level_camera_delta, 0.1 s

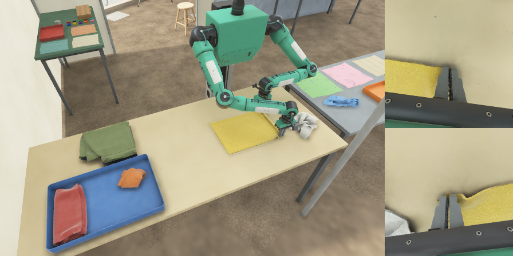R 531 1075 984, 0 100 0, -94 0 -35, 4. L 446 1075 1224, 0 100 0, 94 0 35, 3. Base. Camera 1870, -1 72 70, 100 2 0

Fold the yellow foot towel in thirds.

R497494498500501499502 L496494499501500499502
